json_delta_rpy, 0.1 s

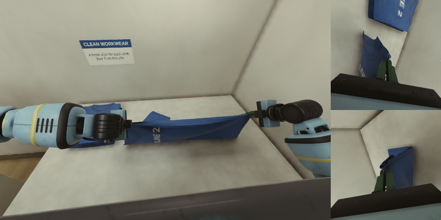R 471 -471 223, 67 1 -74, -74 0 -67, 4. L 470 139 223, 67 2 -74, 74 0 67, 4. Base. Head -6 43. Camera 100 -8 644, 73 -7 -68, -10 -99 0

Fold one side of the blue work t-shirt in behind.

{"right": {"position": {"x": -4.9, "y": 0.0, "z": -5.4}, "grip": 0.00}, "left": {"position": {"x": -5.0, "y": -0.4, "z": -5.1}, "rotation": {"roll": 0.1, "pitch": 0.7, "yaw": 0.0}, "grip": 0.01}}
